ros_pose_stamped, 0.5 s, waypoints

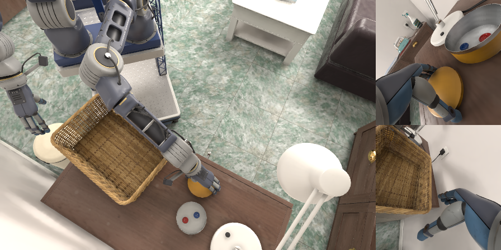R 574 -214 208, 0 0 -100, 100 0 0, 81, tips 13 -10 103, 18 89 104, 3 90 105, -11 90 102. L 882 211 6, 4 -1 -100, -70 -71 -3, 81, tips 13 19 99, 18 -95 101, 4 -98 101, -11 -93 101. Camera 966 108 828, -36 14 -92, 29 96 3
right_pose: {position: {x: 0.5743, y: -0.2141, z: 0.2078}, orientation: {x: -0.707, y: -0.707, z: 0.001, w: 0.001}}
right_gripper: {position: 0.0806}
right_thumb: {thumb_x: 0.0125, thumb_y: -0.0103, thumb_z: 0.1033}
right_index: {index_x: 0.0178, index_y: 0.0890, index_z: 0.1043}
right_middle: {middle_x: 0.0033, middle_y: 0.0896, middle_z: 0.1053}
right_ring: {ring_x: -0.0106, ring_y: 0.0899, ring_z: 0.1022}
left_pose: {position: {x: 0.8820, y: 0.2108, z: 0.0058}, orientation: {x: -0.925, y: 0.379, z: -0.022, w: 0.005}}
left_gripper: {position: 0.0806}
left_thumb: {thumb_x: 0.0131, thumb_y: 0.0186, thumb_z: 0.0986}
left_index: {index_x: 0.0180, index_y: -0.0950, index_z: 0.1011}
left_middle: {middle_x: 0.0035, middle_y: -0.0979, middle_z: 0.1007}
left_ring: {ring_x: -0.0105, ring_y: -0.0931, ring_z: 0.1013}

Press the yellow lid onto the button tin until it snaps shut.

left_pose: {position: {x: 0.8807, y: 0.2095, z: 0.0075}, orientation: {x: -0.926, y: 0.378, z: -0.021, w: 0.000}}
left_thumb: {thumb_x: 0.0126, thumb_y: 0.0165, thumb_z: 0.0993}
left_index: {index_x: 0.0180, index_y: -0.0890, index_z: 0.1040}
left_middle: {middle_x: 0.0034, middle_y: -0.0948, middle_z: 0.1018}
left_ring: {ring_x: -0.0105, ring_y: -0.0886, ring_z: 0.1025}
